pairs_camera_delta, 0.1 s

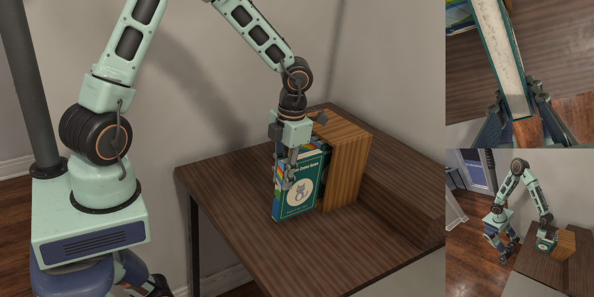R 154 77 1009, -2 85 52, 47 47 -75, 25. Base. Camera 752, 2 -85 -53

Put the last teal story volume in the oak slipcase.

position x=+2 y=-2 z=+1 rotation rx=+0.2 ry=+0.2 rz=-0.3 grip=-25
